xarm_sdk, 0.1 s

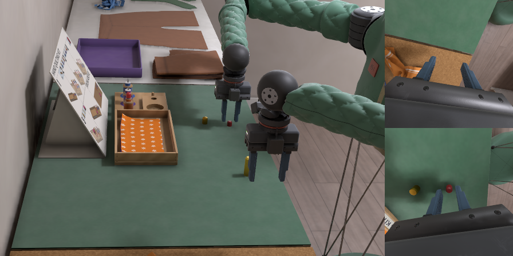R 544 -208 30, 1 0 -100, -99 12 -1, 30. L 649 429 182, 0 0 -100, -99 11 0, 59. Camera 1134 1622 891, -22 -88 -43, -97 22 6
right.set_servo_cartesian([543.8, -208.1, 30.0, -179.7, 0.0, -96.8])
right.set_gripper_position(233)
left.set_servo_cartesian([649.2, 429.3, 181.6, -179.9, -0.2, -96.5])
left.set_gripper_position(457)

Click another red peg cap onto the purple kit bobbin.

right.set_servo_cartesian([543.7, -208.3, 24.6, -179.7, 0.0, -96.8])
left.set_servo_cartesian([649.3, 429.5, 181.4, -179.9, -0.2, -96.5])
